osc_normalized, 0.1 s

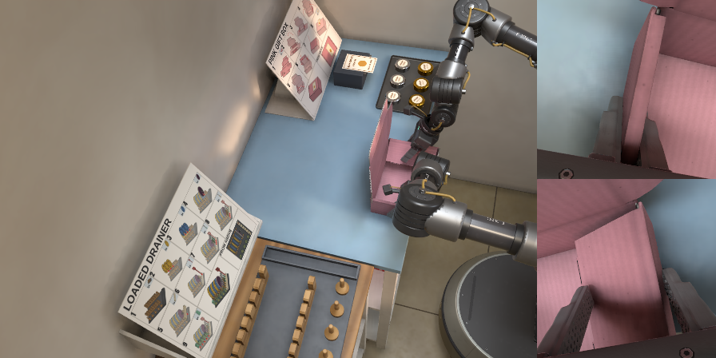R 514 -171 904, 43 14 -89, -3 -99 -17, 65. L 521 44 865, 42 -1 -91, -3 -100 0, 9. Base. Camera 440 916 2382, 27 -49 -83, -94 -30 -13

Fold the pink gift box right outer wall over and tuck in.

[-0.002, -0.013, -0.056, -0.052, -0.001, 0.001, 0.13, 0.000, 0.000, 0.000, 0.000, 0.000, 0.000, 0.92, 0.000, 0.000, 0.000]
